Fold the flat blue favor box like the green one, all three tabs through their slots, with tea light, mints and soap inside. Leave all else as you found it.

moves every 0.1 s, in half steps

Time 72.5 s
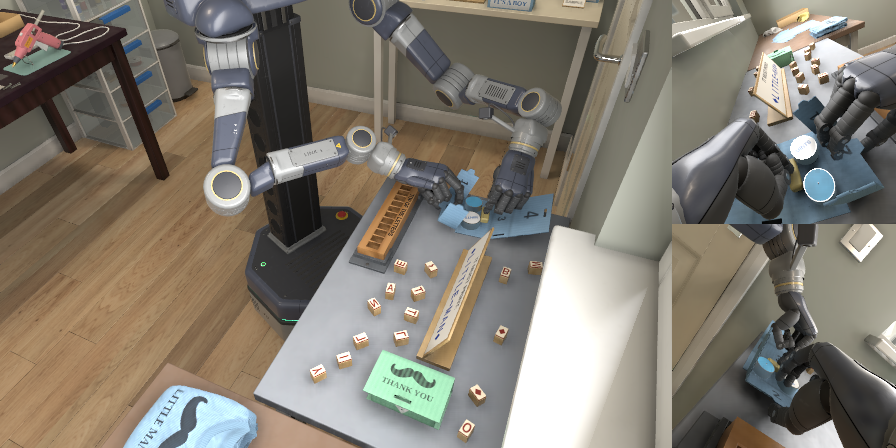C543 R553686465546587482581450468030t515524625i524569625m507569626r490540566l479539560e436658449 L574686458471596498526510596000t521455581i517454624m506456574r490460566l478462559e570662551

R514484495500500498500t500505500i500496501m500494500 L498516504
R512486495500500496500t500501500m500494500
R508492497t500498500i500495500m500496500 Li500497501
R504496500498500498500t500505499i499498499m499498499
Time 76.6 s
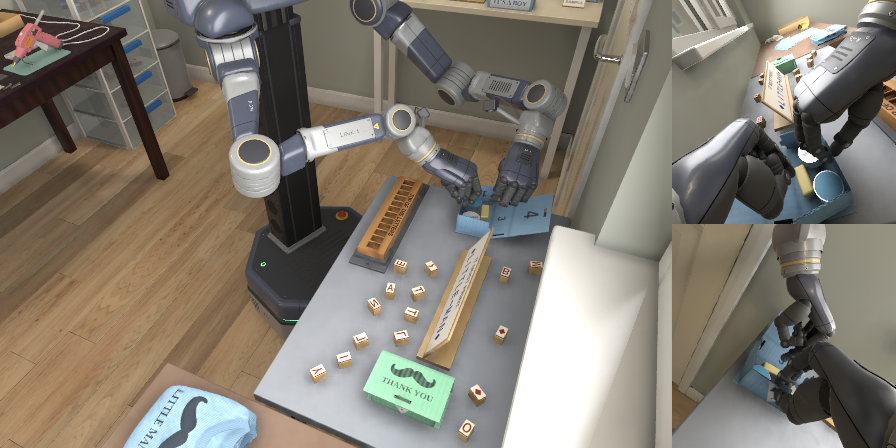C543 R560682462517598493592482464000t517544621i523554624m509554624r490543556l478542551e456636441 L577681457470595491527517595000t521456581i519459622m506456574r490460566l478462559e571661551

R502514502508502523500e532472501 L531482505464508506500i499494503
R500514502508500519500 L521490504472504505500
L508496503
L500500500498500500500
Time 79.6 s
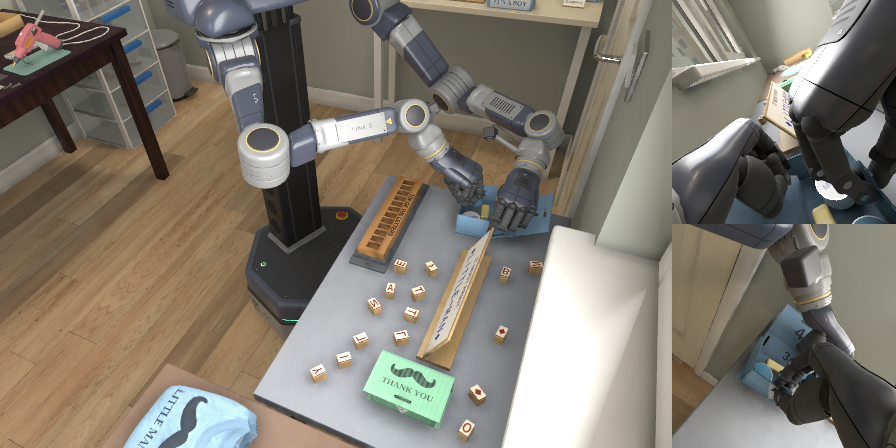C543 R560682463506600498593493464000t516543622i522554624m507554623r490543556l478542551e460631441 L573686441466591475532536588000t521455581i518453624m506456574r490460566l478462559e567660543

L501500506
hold
hold
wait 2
R498514500
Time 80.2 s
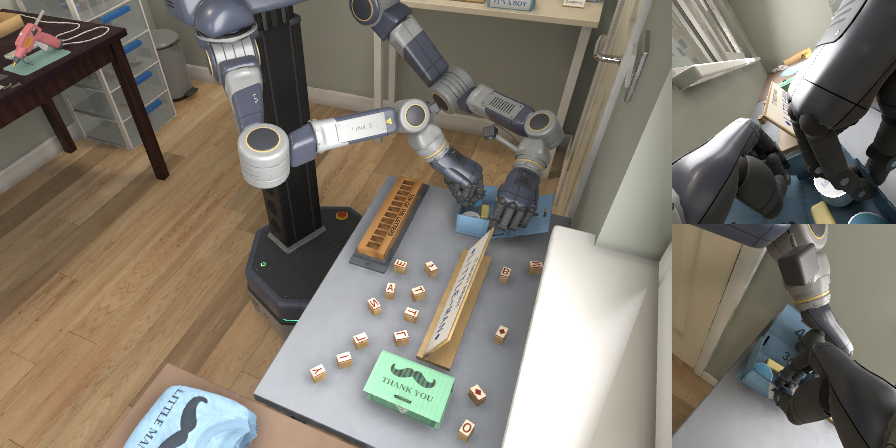C543 R560682463506600498593493464000t516543622i522554624m507554623r490543556l478542551e460631441 L573686442466591475532536588000t521455581i518453624m506456574r490460566l478462559e567661544

R500514500
R500516500
R500516500
R502514500
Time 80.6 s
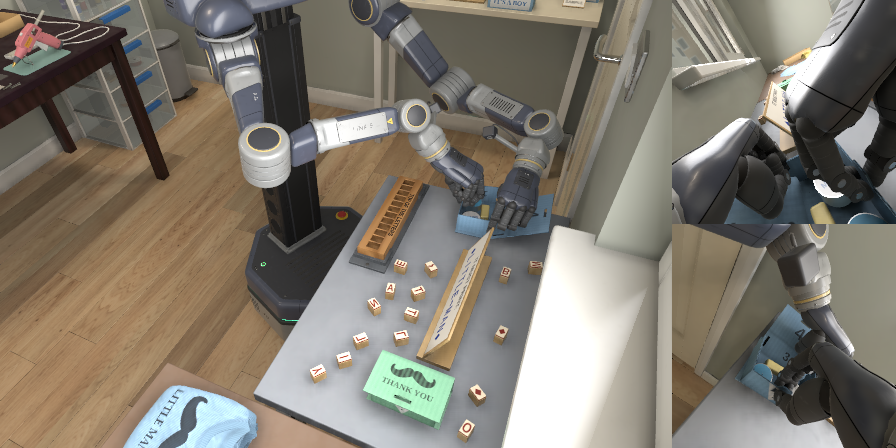C543 R561682462506600498593494464000t516543622i522554624m507553623r490543556l478542551e461631441 L573686442466591475532536588000t521455581i518453624m506456574r490460566l478462559e567661543

Ri499490495m498486492
hold
hold
Ri498492496m496485491
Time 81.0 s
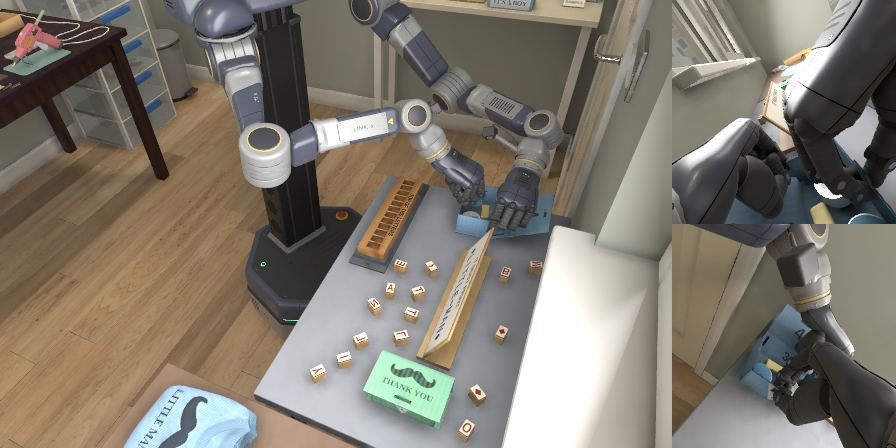C543 R561682462506600498593494464000t517542622i524553623m509553623r490543556l478542551e461631441 L573686441466591475532536588000t521455581i518453624m506456574r490460566l478462559e567661543

hold
hold
R500514500t504524488m499486492 L500498500
L500496496
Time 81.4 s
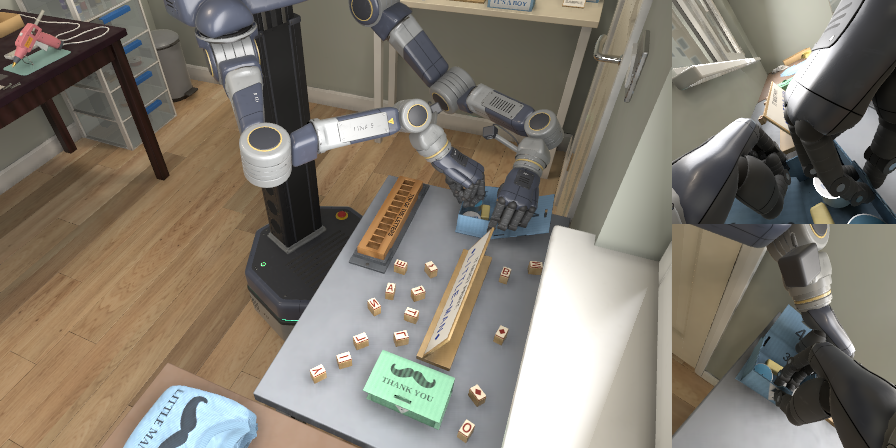C543 R561682463506600498593494464000t516543622i523554623m503553623r490543556l478542551e461631441 L573686441466591475532536588000t521455581i518453624m506456574r490460566l478462559e567660543

Rm500487493 L503490492
Rm503489494 L507474493
L510462497
Rm500487493 L513470513
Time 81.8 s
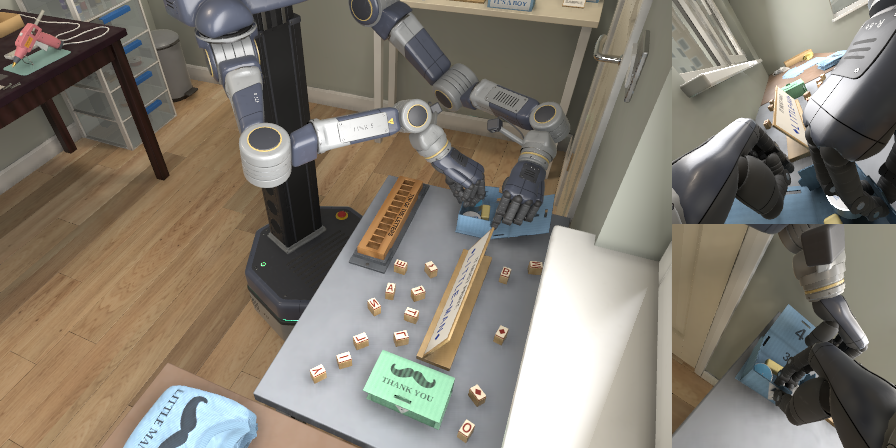C543 R561682462506600498593494464000t517543622i523554623m507553623r490543556l478542551e461631441 L574680440466591475532536588000t521455581i518453624m506456574r490460566l478462559e568657542

Rt503524488m499486492 L515486533
L524496556
L532500577
Rm503489494 L535502587e510524559
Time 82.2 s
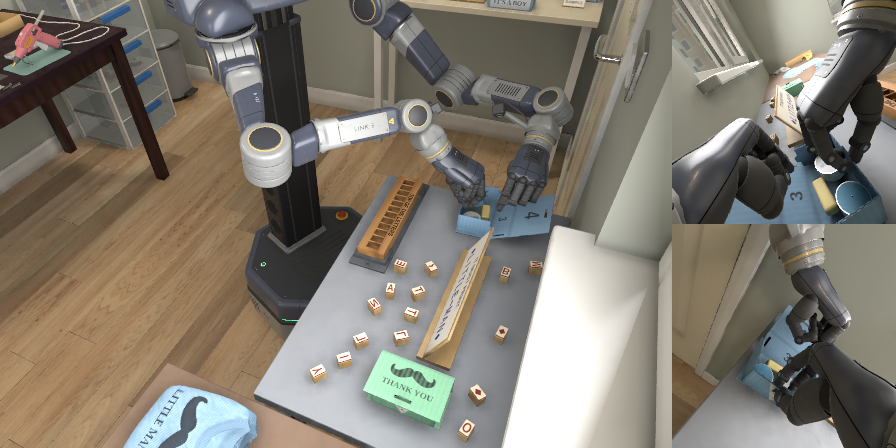C543 R561682463506600498593494464000t515543622i523554623m501553623r490543556l478542551e461631441 L579679452467591475532536588000t521455581i518453624m506456574r490460566l478462559e569662550

L535502587
R500514498 L535500585
Rm499486492 L534502579
L523512550
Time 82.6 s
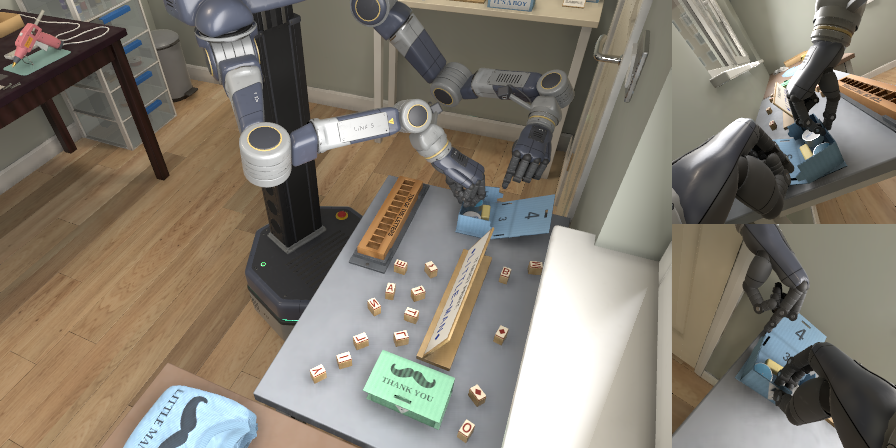C543 R561682462506600498593494464000t517543622i523554623m506553623r490543556l478542551e461631441 L587679470467591475531536588000t521455581i518453624m506456574r490460566l478462559e570667562

L508522519
L495530507
L490532503
L492522499
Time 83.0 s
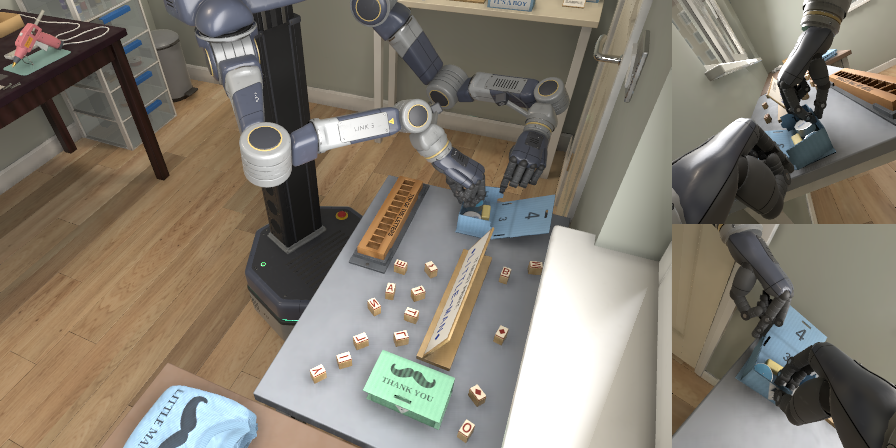C543 R561682462506600498593494464000t516543622i523554623m505553623r490543556l478542551e461631441 L587685473466591475532536588000t521455581i518453624m506456574r490460566l478462559e568669564

L493508495
L495500490
L495500488
L495500486
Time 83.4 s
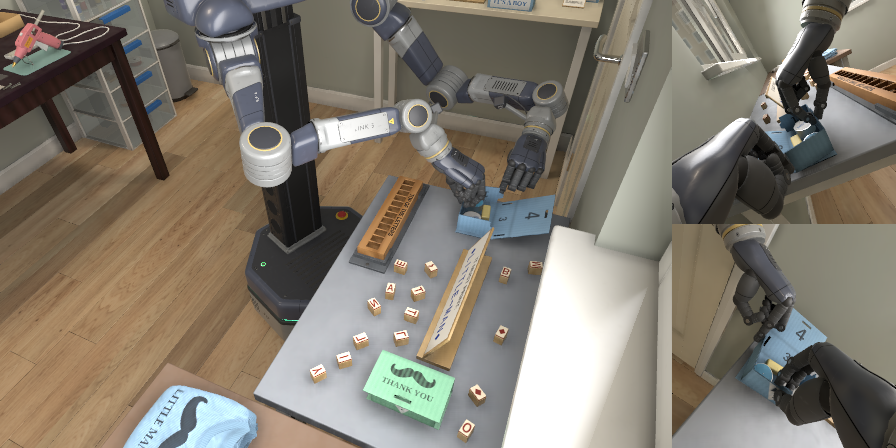C543 R561682462506600498593494464000t516543622i523554623m505553623r490543556l478542551e462631441 L585686471466591475532536588000t521455581i518454624m506456574r490460566l478462559e567669563

L495500486
hold
Li499499500
hold
Li499498501
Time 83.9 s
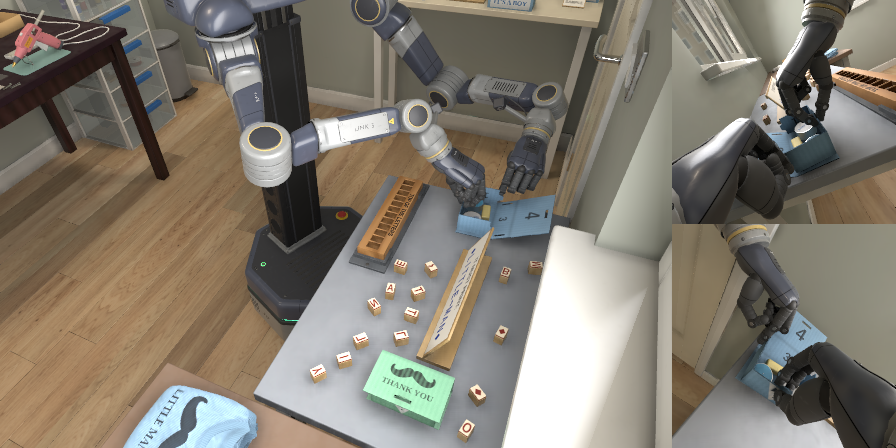C543 R561682462506600498593494464000t516543622i523554623m505553623r490543556l478542551e462631441 L585686470466591475532536588000t521455581i517454624m506456574r490460566l478462559e567669562

Li499497501
hold
hold
Li499498501
Li499497501
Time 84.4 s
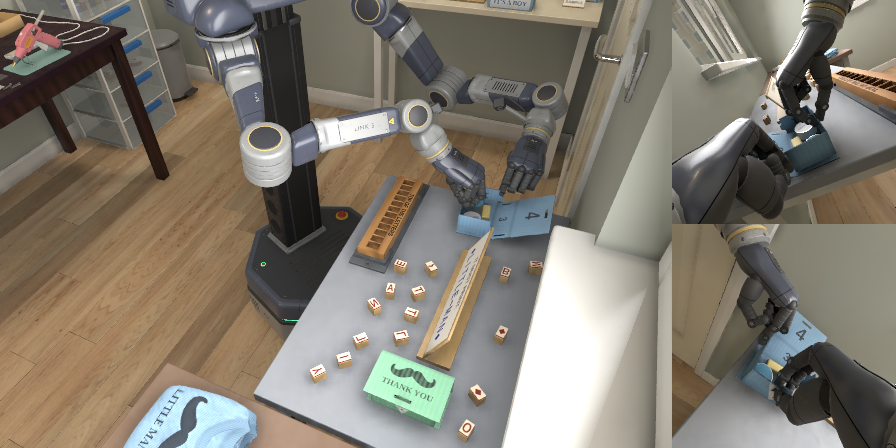C543 R561682462506600498593494464000t516543622i523554623m505553623r490543556l478542551e462631441 L585686470466591475532536588000t521455581i517452625m506456574r490460566l478462559e567669562

Li499498500
Li500501500
hold
L504498500i500502500
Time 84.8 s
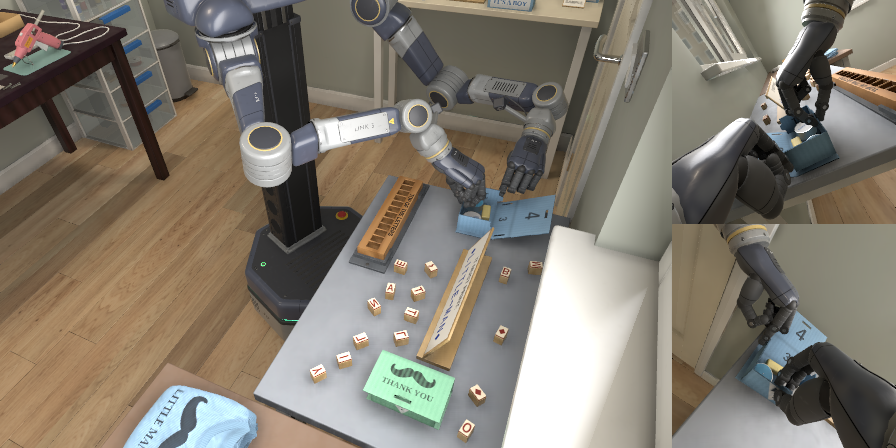C543 R561682462506600498593494464000t516543622i523554623m505553623r490543556l478542551e462631441 L585686470466591475532536588000t521455581i517451625m506456574r490460566l478462559e567669562

R500514500 L510496503500502500500i500501500
L519484508497498494500
L526466515494488484500
R500514498 L539464526491480475500
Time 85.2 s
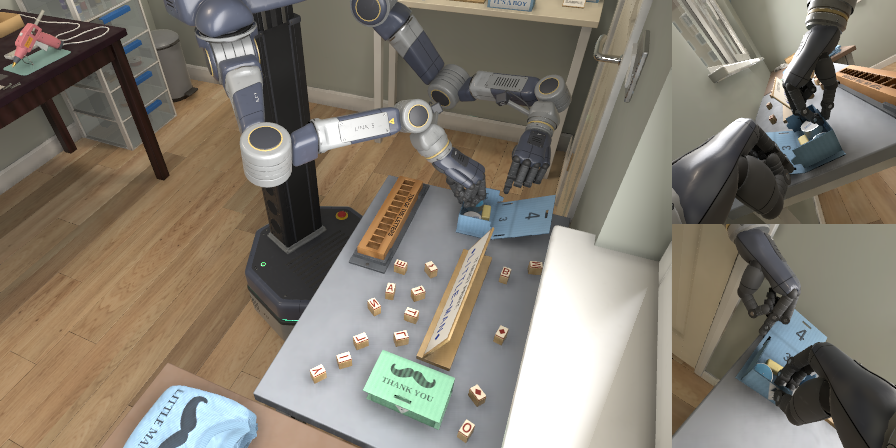C543 R562682462506600498593494464000t516543622i523554623m505553623r490543556l478542551e462631441 L588683471470592473531536588000t521455581i517453624m506456574r490460566l478462559e568669564

L556478540493476469500e495516545
L571494549493476467500e493516547
L578506550492478465500
L571510545495482468500
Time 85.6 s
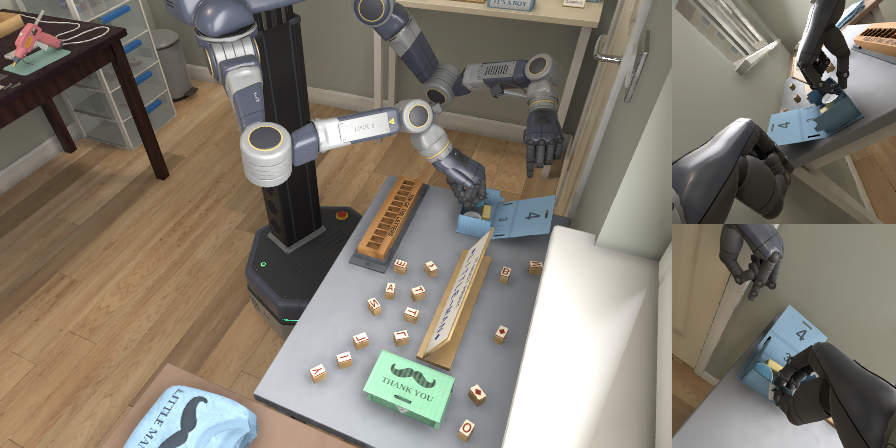C543 R562682462506600498593494464000t516543622i523554623m505553623r490543556l478542551e462631441 L605680482502593464523534591000t521455581i517452624m506456574r490460566l478462559e566673573

L554510535498486476500
L532508523499492486500
L513502509
hold
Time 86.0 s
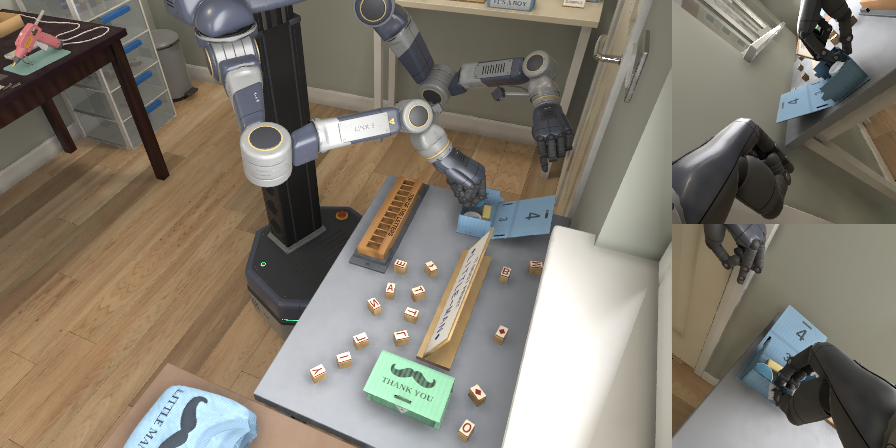C543 R562682462506600498593494464000t516543622i523554623m505553623r490543556l478542551e462631441 L613681487516592464521533592000t521455581i517452624m506456574r490460566l478462559e564674576

hold
L500500500
Lt502498501i499494502m500500501
Rt502524488i498491497 Lt514486507i498471505m500501515r500501506l500500501
Lt526472508i500439497m498471545r499493531l499500514
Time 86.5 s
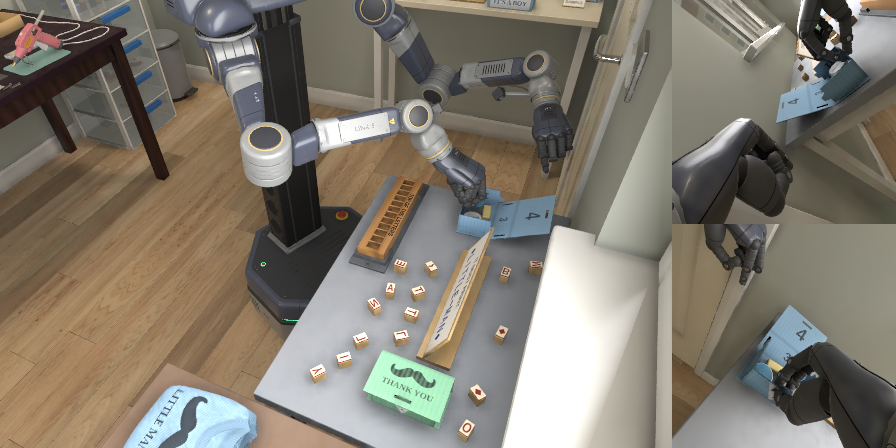C543 R562682462506600498593494464000t516543622i523554624m505553623r490543556l478542551e462631441 L613681487516592464521533592000t526452584i516442627m506457579r490460568l478462560e564674576

Lt530461501i506420476m497418543r495453552l491477541
R500514498 Lt522459490i511436468m499399512r494402527l482435536
Lt508466482m501426485r494411501l482419508
Lt501481486i505489489l488444487
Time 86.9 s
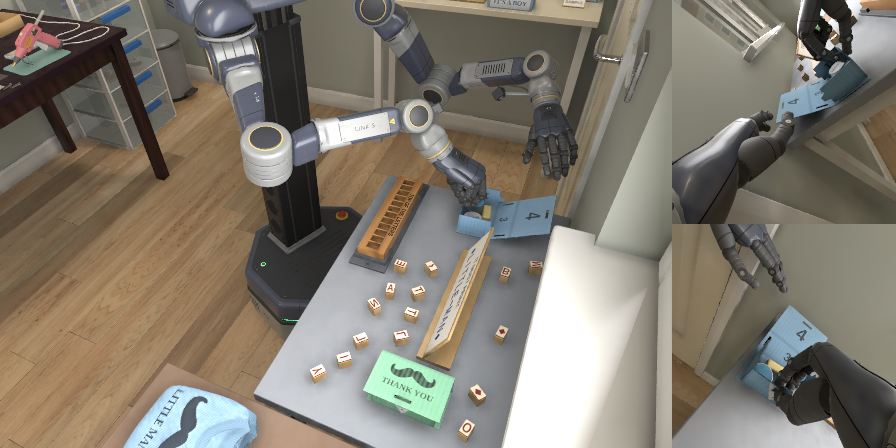C543 R562682462506600498593494464000t516543622i523554624m505553623r490543556l478542551e462631441 L613681487516592464521533592030t560404580i525360600m504359613r484373612l461402602e564674576

Lt496492493i502497497m500490491r499487490l499477484
Lt497498499i501499499m500494493r499492492l501493493
L500514500t498500501
L502538502500502500500
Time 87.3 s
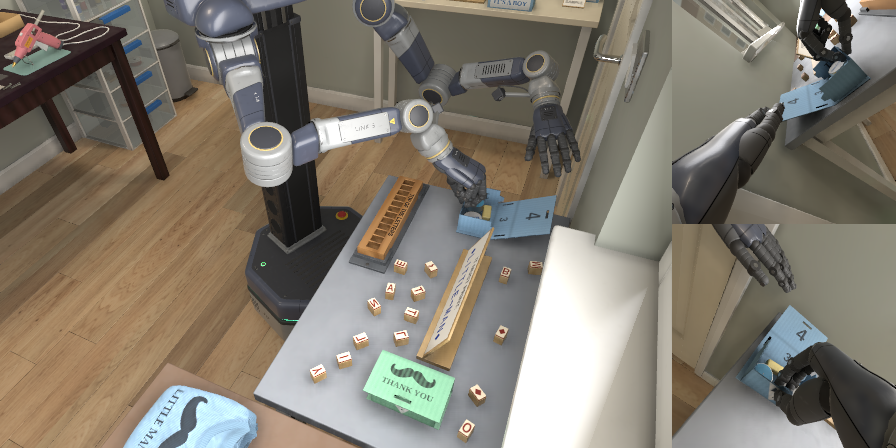C543 R562682462506600498593494464000t516543622i523554624m505553623r490543556l478542551e462631441 L613681487516592464521533592028t556396573i527357597m504348603r483358600l460378586e563675576

L506562501500504500500t500500501
L508576501500504498500
L501566488500506498500
R500514498 L488538465500508500500
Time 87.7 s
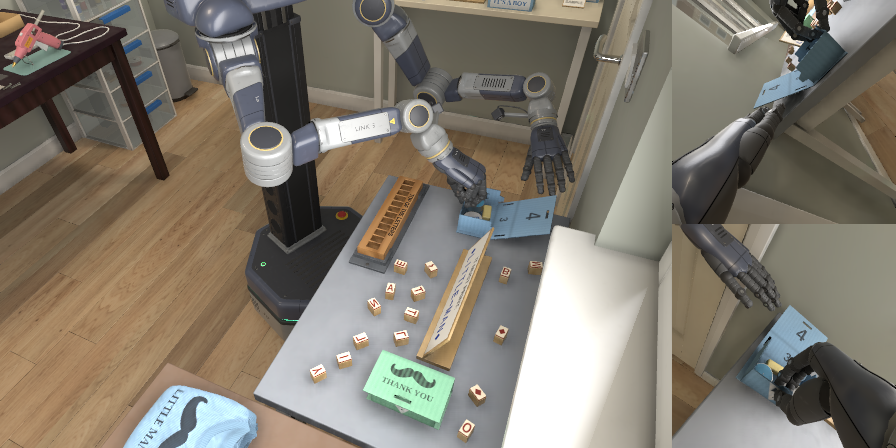C543 R562682462506600498593494464000t516543622i523554624m505553623r490543556l478542551e462631441 L614696487515592463524533591029t556396574i527357597m504347602r482356598l460377586e560677576

L479514450500510500500
L472504447500510500500
L466500463500506500500
L459496492
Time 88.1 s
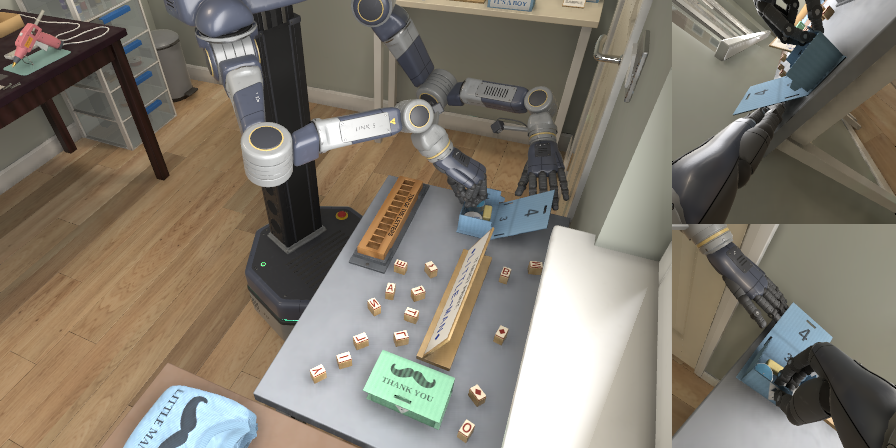C543 R562682462506600498593494464000t516543622i523554624m505553623r490543556l478542551e462631441 L609699476512592462531533589029t556396574i527357597m504347602r482356598l460377586e561676571

L459494508
L467496509e484512516
L477500508
L481500508
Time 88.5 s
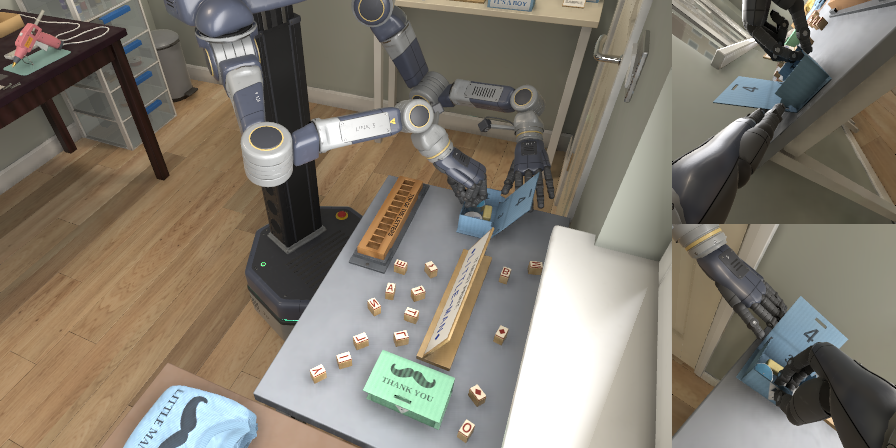C543 R562682462506600498593494464000t516543622i523554624m505553623r490543556l478542551e462631441 L602698477512592462531533589029t556396574i526357597m504347602r482356598l460377586e557679574

L484500506
hold
hold
hold
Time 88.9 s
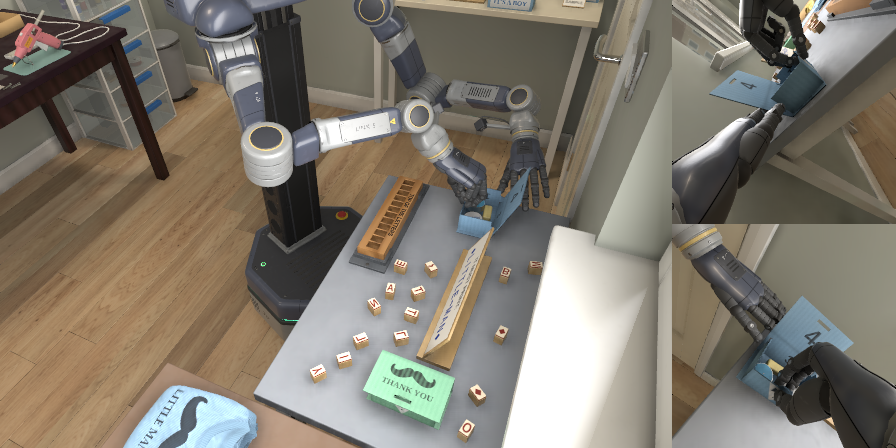C543 R562682462506600498593494464000t516543622i523554624m505553623r490543556l478542551e462631441 L600698478512592462530533589029t556396574i526357597m504347602r482356598l460377586e556680575

L494500499500504500500i502500499
R500514498 L488500497
L490500497500504498500i502499499
L494500499500502498500i502500501
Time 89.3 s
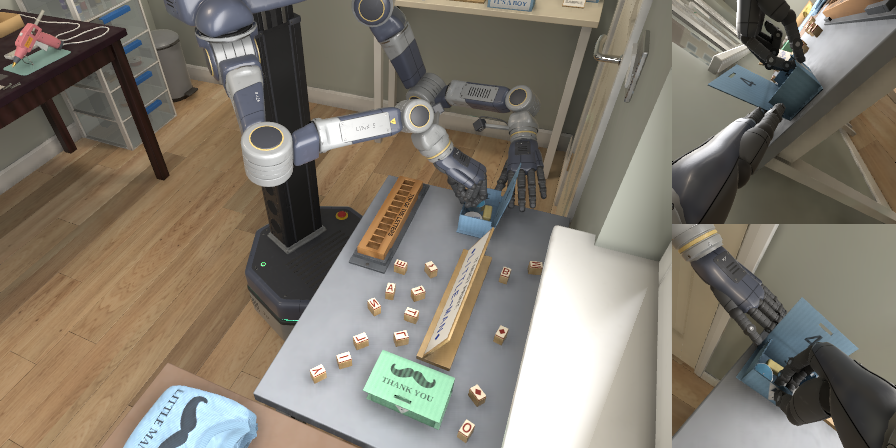C543 R562682462506600498593494464000t516543622i523554624m505553623r490543556l478542551e462631441 L598698478511592462533533589029t556396574i527357596m504347602r482356598l460377586e555680574

hold
Li502500500
Li501499499
L500500498500502500500
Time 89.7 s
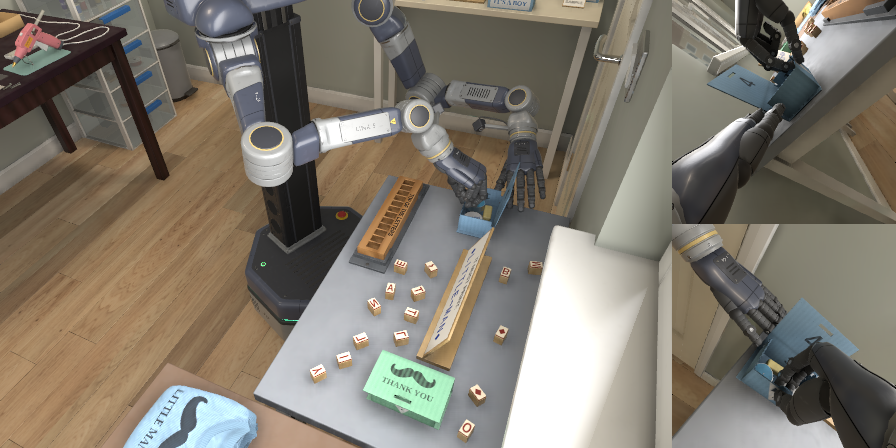C543 R562682462506600498593494464000t516543622i523554624m505553623r490543556l478542551e462631441 L598698478511592462533533589029t556396574i527357597m504347602r482356598l460377586e555680574

L494500497503504506500
L487500495505508510500
L484500498505508510500
L484500502503506506500
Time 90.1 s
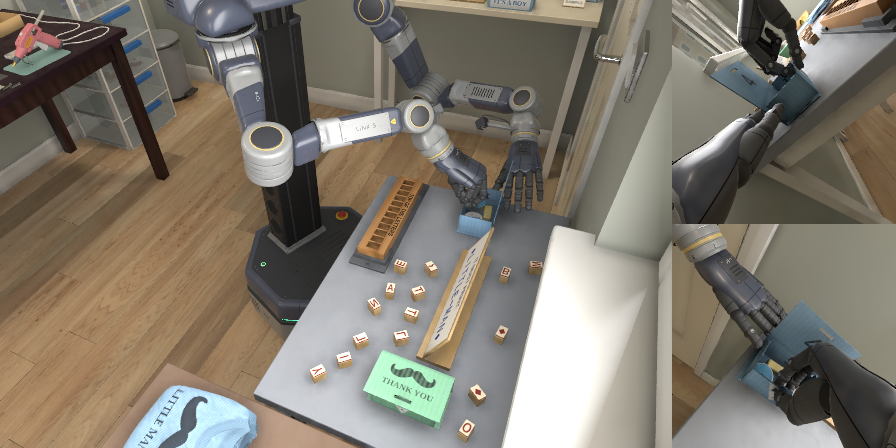C543 R562682462506600498593494464000t516543622i523554624m505553623r490543556l478542551e462631441 L596698477504593464534533588029t556396574i527356597m504347602r482356598l460377586e557678573

L484500506502504504500
L484500506502504504500i502500500
R500514498
hold
